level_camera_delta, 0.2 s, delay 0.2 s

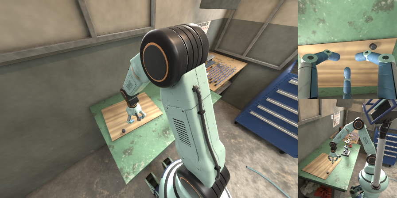R -93 598 379, 2 100 1, -100 2 5, 40, tips 0 -28 133, 24 14 132, -24 13 133. Base. Head -37 47. Camera 709, 0 73 69, 100 0 0

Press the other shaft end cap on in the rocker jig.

R421548458499500501501t500499500i501500500m499500500 B500500500
